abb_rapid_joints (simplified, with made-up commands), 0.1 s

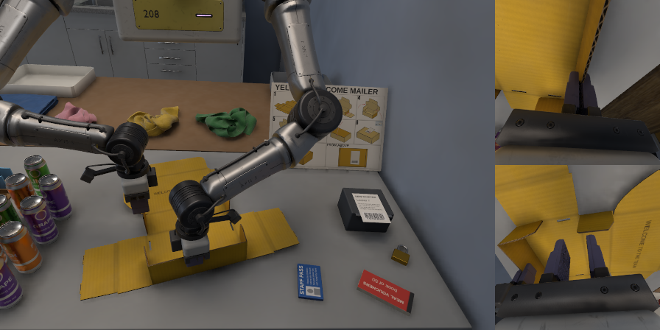R joints 43 36 -91 115 43 -81 -18, 320 -115 124, 0 0 -100, -98 -19 0, 27. L joints 48 13 -89 76 52 -72 -11, 450 14 63, -1 -2 -100, 98 19 -1, 2. Torso joints 544. Base. Camera 907 42 664, -80 14 -59, 14 99 6
T_ROB_R: MoveAbsJ [43.3,36.0,-90.9,115.2,43.2,-81.5,-17.8], v10, fine, tool0;
T_ROB_R: g_MoveTo 27.2;
T_ROB_L: MoveAbsJ [47.8,13.3,-89.0,75.7,51.9,-72.0,-11.0], v10, fine, tool0;
T_ROB_L: g_MoveTo 2.5;
Set_torso [543.6];
Set_base [0.0,0.0,0.0];

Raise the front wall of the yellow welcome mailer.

T_ROB_R: MoveAbsJ [43.3,35.9,-90.9,115.2,43.2,-81.6,-17.7], v20, fine, tool0;
T_ROB_R: g_MoveTo 62.7;
T_ROB_L: MoveAbsJ [47.8,13.1,-89.2,75.6,51.6,-72.3,-10.7], v10, fine, tool0;
T_ROB_L: g_MoveTo 0.0;
Set_base [-0.1,0.1,0.0];
